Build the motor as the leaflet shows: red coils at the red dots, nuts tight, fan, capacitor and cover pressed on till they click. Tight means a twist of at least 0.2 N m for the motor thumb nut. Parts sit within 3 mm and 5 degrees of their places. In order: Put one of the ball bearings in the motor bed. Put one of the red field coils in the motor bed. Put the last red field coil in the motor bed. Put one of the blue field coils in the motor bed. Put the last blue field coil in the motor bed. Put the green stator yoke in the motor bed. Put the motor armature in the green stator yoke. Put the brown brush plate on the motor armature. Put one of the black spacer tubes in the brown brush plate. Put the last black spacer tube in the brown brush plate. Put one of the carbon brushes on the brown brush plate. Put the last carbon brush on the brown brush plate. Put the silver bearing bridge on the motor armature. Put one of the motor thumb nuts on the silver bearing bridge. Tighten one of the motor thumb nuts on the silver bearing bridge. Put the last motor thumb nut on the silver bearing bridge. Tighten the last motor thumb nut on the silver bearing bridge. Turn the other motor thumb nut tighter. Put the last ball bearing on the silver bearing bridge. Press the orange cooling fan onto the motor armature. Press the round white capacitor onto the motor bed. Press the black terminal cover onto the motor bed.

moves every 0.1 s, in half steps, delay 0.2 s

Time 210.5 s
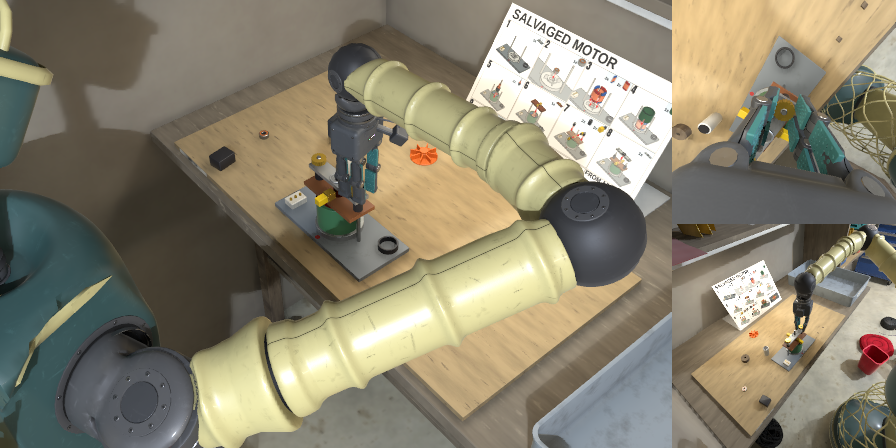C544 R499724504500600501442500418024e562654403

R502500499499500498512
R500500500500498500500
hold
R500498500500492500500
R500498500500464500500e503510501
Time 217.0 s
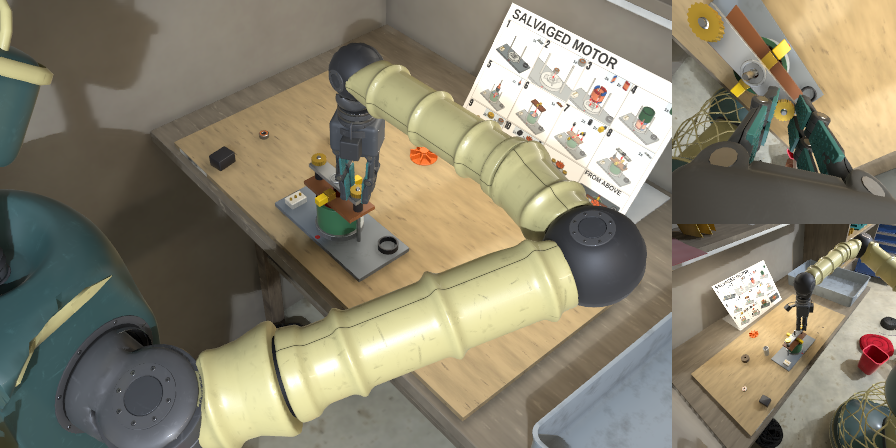C544 R499724504499600500596501471024e565665404

R502500499500602500500
R502500499499592498500e496484498
R502500499499578498500
R502500499499548498500
hold
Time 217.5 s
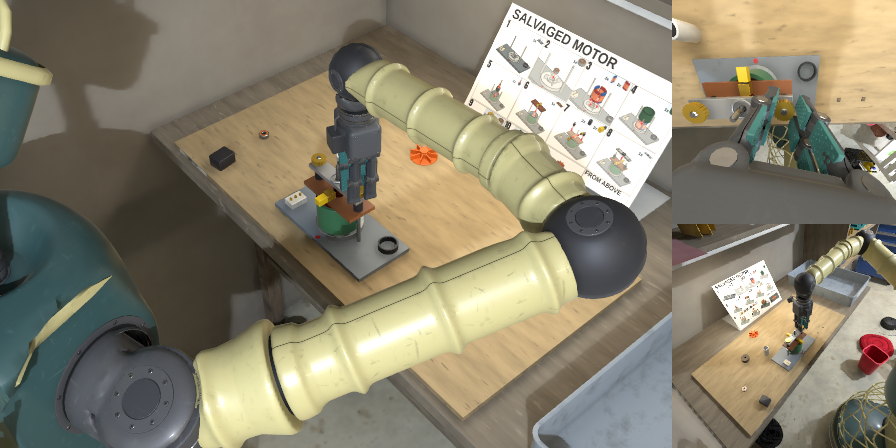C544 R499724504500600500528500404024e564660404

hold
R502500499500516500500e500502500
R502500499500530500500
R500500500500522500500
R502500499499508498500
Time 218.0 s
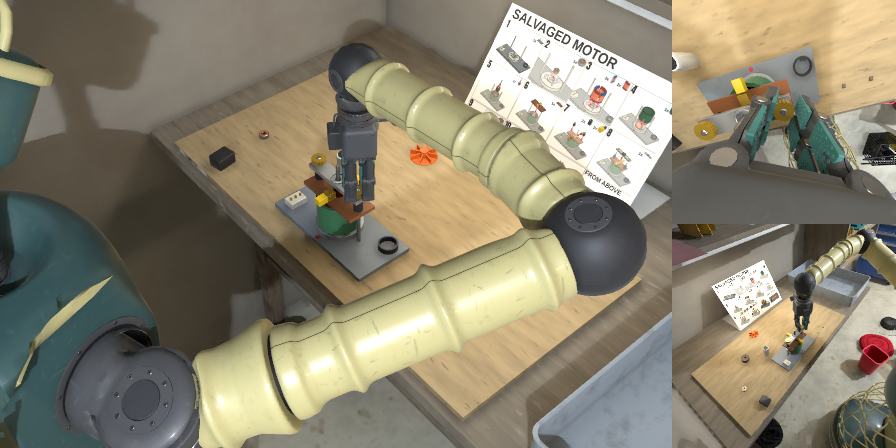C544 R499724504499600500507500400024e563659404

hold
hold
R502500499500500500515
R502500499500500500512
hold
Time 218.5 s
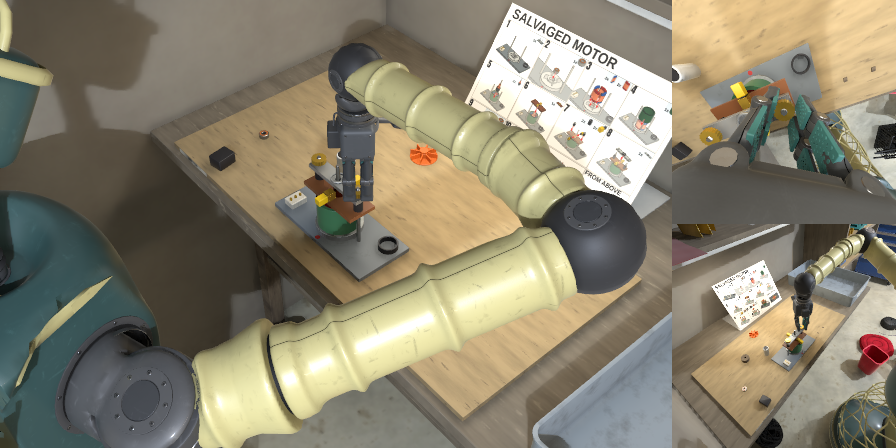C544 R499724504500600500500500400024e563658403

hold
hold
hold
hold
R498480501
R498460501e496486498
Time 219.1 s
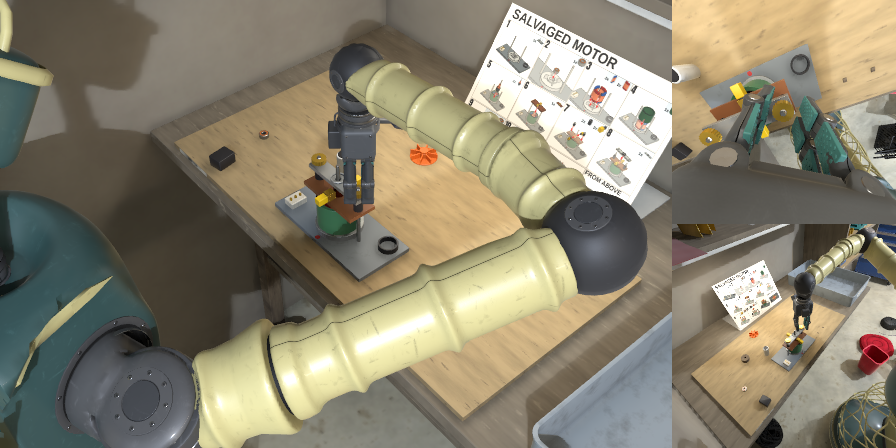C544 R499724504499600500500500400036e563658403

R495446503e494482502
R493450507499494498500e493480507
R492466513500464500500e493490514
R490484514500432500500e497506517
R491494511500416500500e499514517
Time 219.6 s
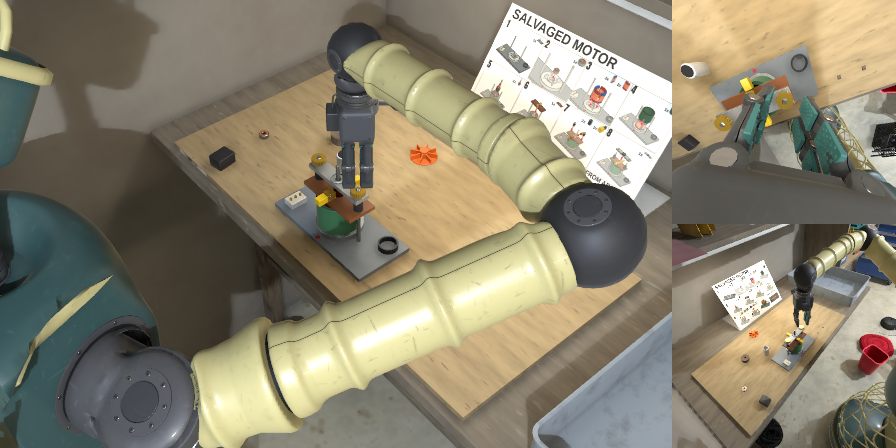C544 R498715505500600500501500400036e562654404

R489498512500412500500e500520522
R487500513500412500500e500518522
R487500513500412500500e498518523
R490500514500412500500e499516520
R490502514500412500500e499516520
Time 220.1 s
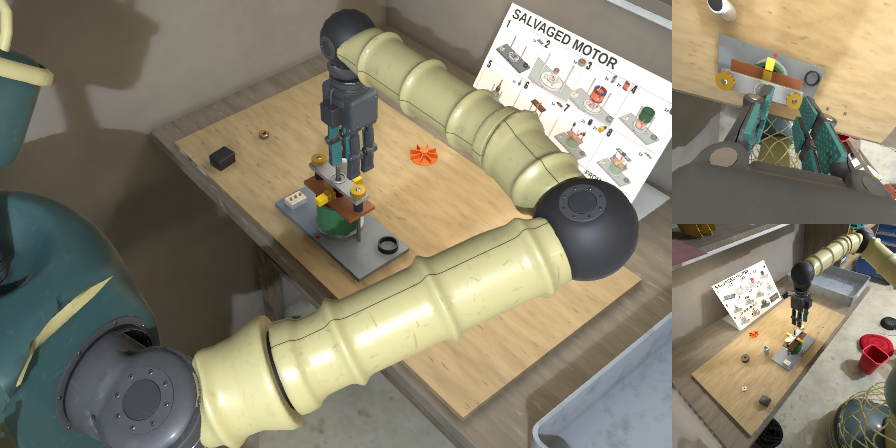C544 R496712508500600500569500427036e562657409

R489502512500412500500e499518520
R487500513500412500500e499518520
R487502513500414500500e497518521
R487502513500414500500e497518521
R489502512500412500500e498518518
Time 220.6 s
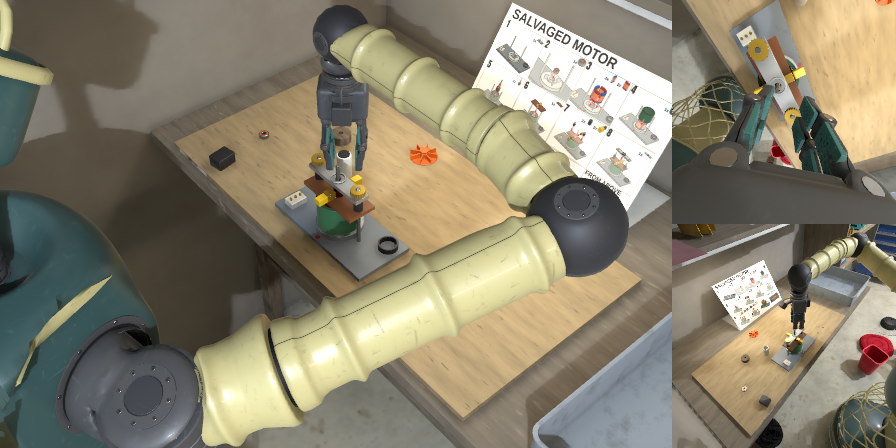C544 R493713512500600500600500502036e561662414

R489500512500412500500e498516518
R489500512500412500500e496516519
R488502515501412502500e496516519
R488502515500412500500e498518518
R489502512500412500500e496516519
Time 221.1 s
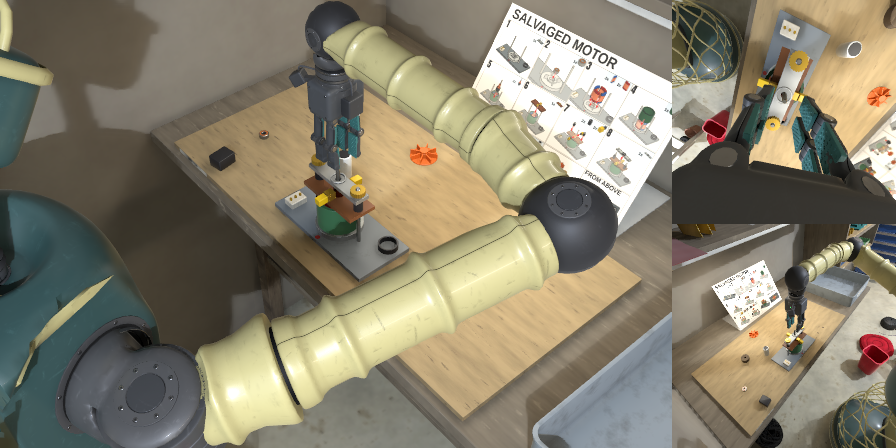C544 R490713516500600500567500574036e560667420

R489502512500412500500e497516517
R487500513500412500500e494516521
R487500513500412500500e494516521
R490502514500414500500e495516518
R489502512501412502500e493516519
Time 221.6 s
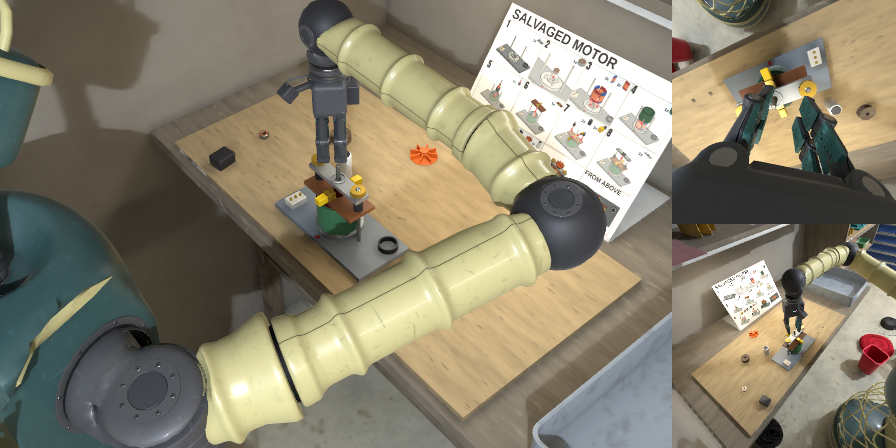C544 R487713519500600500490500600036e559671425

R487502513501412502500e495516518
R487502513500412500500e495516518
R489506512500412500500e493516519
R491506511500412500500e496516515
R491510511500418500500e496518515
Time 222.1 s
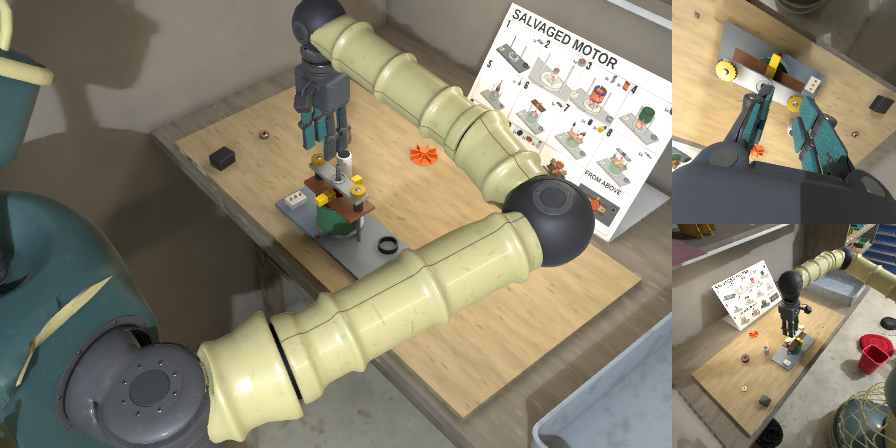C544 R485714522499600500425500567036e558675430

R489522512500442500500e496522515
R489532512500468500500
R493540507
R498542501
R499526498501500502500
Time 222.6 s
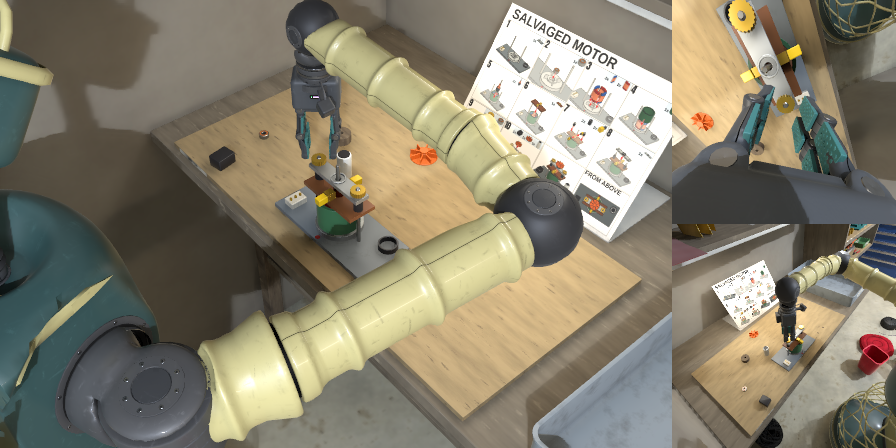C544 R482718526500600499400500505036e556680435

hold
hold
R500498500502500499479
hold
R500500500
